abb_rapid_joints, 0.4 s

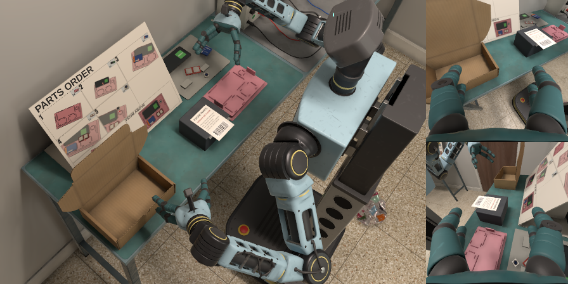R joints 44 29 -28 99 108 -89 42, 437 -34 182, -24 88 -42, 97 23 -8, 112, tips 19 -66 131, 19 66 131, -19 66 131, -19 -66 131. L joints -46 20 84 136 113 -92 44, 252 404 152, 68 -47 -56, -56 -83 2, 112, tips 19 66 131, 19 -66 131, -19 -66 131, -19 66 131. Torso joints 599. Base. Camera -27 799 1247, 24 -45 -86, -83 -56 6
T_ROB_R: MoveAbsJ [43.6,29.5,-27.5,99.0,108.2,-88.8,42.2], vmax, fine, tool0;
T_ROB_R: g_MoveTo 111.7;
T_ROB_R: Set_thumb [18.6,-65.6,131.2];
T_ROB_R: Set_index [18.6,65.6,131.2];
T_ROB_R: Set_middle [-18.6,65.6,131.2];
T_ROB_R: Set_ring [-18.6,-65.6,131.2];
T_ROB_L: MoveAbsJ [-45.6,19.7,83.6,135.6,113.2,-92.5,43.7], vmax, fine, tool0;
T_ROB_L: g_MoveTo 111.7;
T_ROB_L: Set_thumb [18.6,66.1,131.0];
T_ROB_L: Set_index [18.6,-66.2,131.0];
T_ROB_L: Set_middle [-18.6,-66.2,131.0];
T_ROB_L: Set_ring [-18.6,66.1,131.0];
Set_torso [598.6];
Set_base [0.0,0.0,0.0];

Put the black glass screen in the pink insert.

T_ROB_R: MoveAbsJ [55.5,25.4,-38.7,85.4,92.3,-90.1,43.8], vmax, fine, tool0;
T_ROB_R: g_MoveTo 83.0;
T_ROB_R: Set_thumb [18.6,-50.1,131.0];
T_ROB_R: Set_index [18.6,51.1,131.1];
T_ROB_R: Set_middle [-18.6,51.1,131.1];
T_ROB_R: Set_ring [-18.6,-51.1,131.1];
Set_base [0.0,-0.1,0.0];
